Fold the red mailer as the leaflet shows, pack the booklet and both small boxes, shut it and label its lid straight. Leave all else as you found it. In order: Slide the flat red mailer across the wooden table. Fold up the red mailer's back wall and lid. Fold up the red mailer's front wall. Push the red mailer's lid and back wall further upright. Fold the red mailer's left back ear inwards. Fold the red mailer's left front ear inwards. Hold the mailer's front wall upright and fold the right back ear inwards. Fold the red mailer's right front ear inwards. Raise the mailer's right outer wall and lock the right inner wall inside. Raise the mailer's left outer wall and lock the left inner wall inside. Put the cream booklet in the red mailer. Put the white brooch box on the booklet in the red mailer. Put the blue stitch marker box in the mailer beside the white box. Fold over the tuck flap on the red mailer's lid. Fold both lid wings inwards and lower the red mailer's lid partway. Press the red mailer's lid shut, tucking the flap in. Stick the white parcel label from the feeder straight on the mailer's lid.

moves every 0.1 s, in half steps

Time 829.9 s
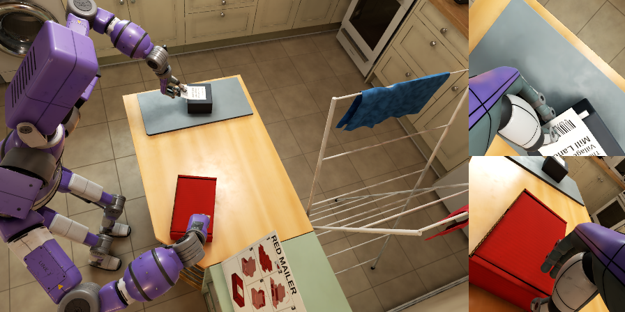C559 R500765330511599501513498599036t515521624i521572625m504573626r488573622e432725270 L474767489578562509561421507000t515461624i524448626m506449625r490460565e389686498

L512452501t502483493i498507496m499508495
L516446501t502485494r500500497
L520442504i498508497r500500497
L517440493m500507497
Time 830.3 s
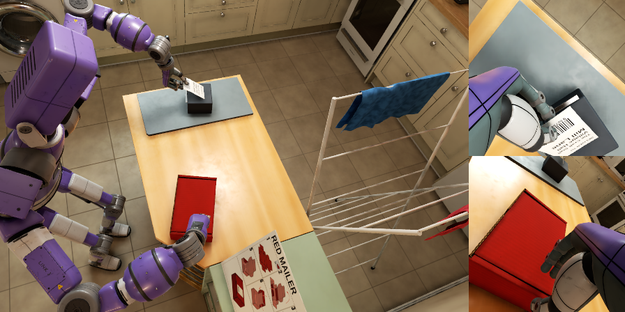C559 R500765330511599501513498599036t515521624i521572625m504573626r488573622e432725270 L478755490578562509561421507000t515460623i523449625m506449624r490460561e388685497

L512438473500502498500r500500497
L511450441r500499497
L515466405500504496500
R500500500 L521484381500504496500
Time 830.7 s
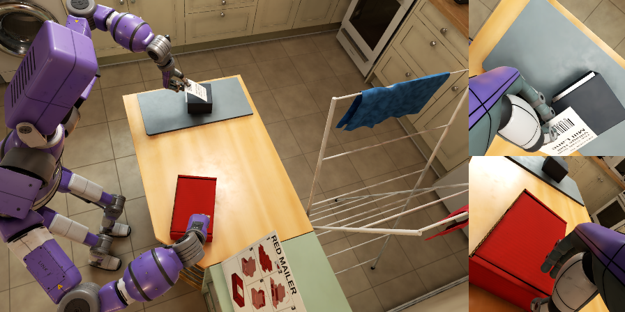C559 R500765330511599501513498599036t515521624i521572625m504573626r488573622e432725270 L481745474580560507560420505000t515460623i523449625m506450625r490459558e391686498

L528494372500504496500t501486495r500499498
L531500376500504496500
L531502376500504496500
L531502376500504496500i499507497r500499499e623574469
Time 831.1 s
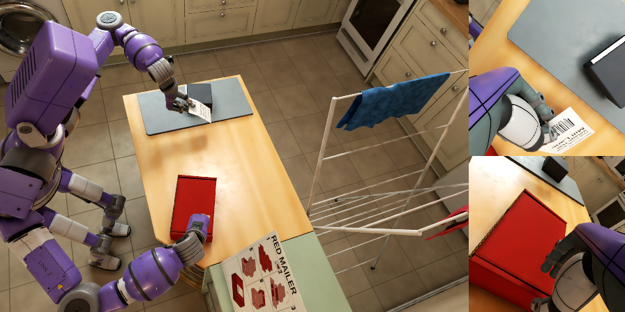C559 R500765330511599500513498599036t515521624i521572625m504573626r488573622e432725270 L487745447581558505558419503000t515460624i523449625m506450625r490458556e412700497

L533500374498504496500e629572447
L529500376500506496500e622562435
L517508373500506496500
L507510372501504494500
